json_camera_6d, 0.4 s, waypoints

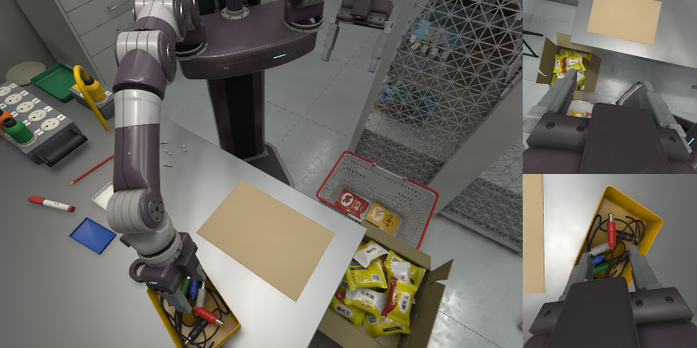R -139 229 558, 22 78 59, -26 63 -74, 55. L 191 -248 621, -23 90 37, -85 -37 37, 94. Camera 693, -1 -56 -83
{"right": {"position": [-0.139, 0.229, 0.558], "rotation": [0.942, -0.009, -0.336, -0.256, 0.628, -0.735], "gripper": 0.055}, "left": {"position": [0.191, -0.248, 0.621], "rotation": [-0.473, 0.228, -0.851, -0.850, -0.372, 0.373], "gripper": 0.094}}

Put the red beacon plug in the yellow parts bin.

{"right": {"position": [-0.148, 0.175, 0.539], "rotation": [0.865, 0.244, -0.438, -0.488, 0.609, -0.625], "gripper": 0.091}, "left": {"position": [0.192, -0.247, 0.621], "rotation": [-0.473, 0.228, -0.851, -0.850, -0.372, 0.373], "gripper": 0.094}}
